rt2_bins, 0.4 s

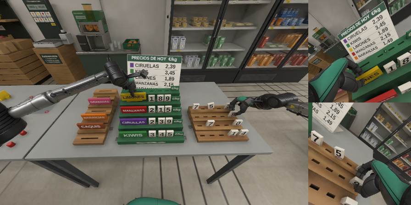R 585 -405 92, 7 3 -100, 99 11 7, 22, tips 15 28 124, 24 65 125, 7 65 125, -10 40 66, -21 39 59. L 568 176 190, 10 -6 -99, -98 -17 -8, 7, tips 15 -36 124, 24 -57 126, 7 -58 125, -10 -43 55, -22 -42 51. Base. Head 6 38. Camera 116 9 543, 74 8 -67, 11 -99 -1

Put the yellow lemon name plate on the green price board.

0 128 128 128 128 128 128 198 128 128 128 128 128 128 128 128 128 128 128 128 128 128 128 128 128 122 133 129 128 255 128 128 128 128 128 128 128 128 128 128 128 128 128 128 128 128 128 128 128 128
